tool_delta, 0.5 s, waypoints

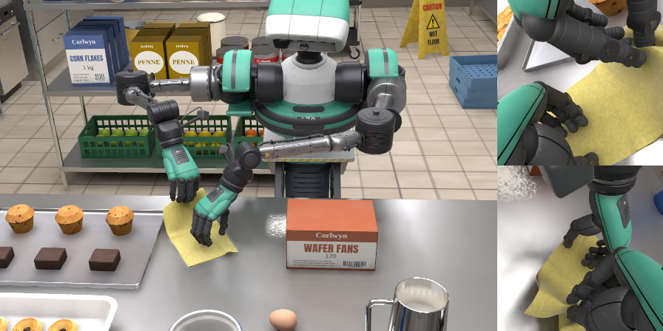R -181 794 1293, -8 99 12, 51 15 -85, 0, tips 14 39 125, 21 52 126, 3 49 126, -13 47 122, -28 49 109. L -119 853 1209, 3 100 2, 89 -4 45, 33, tips 15 -23 124, 21 -70 125, 4 -71 125, -12 -70 122, -28 -72 109. Camera 872, -2 48 88, 100 4 0

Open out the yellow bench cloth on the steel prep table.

R500500500500500500501t501515495i499490497m500497498l500500500 L500503500501500500499t500497500i500500500m500500500r500500500l500500500
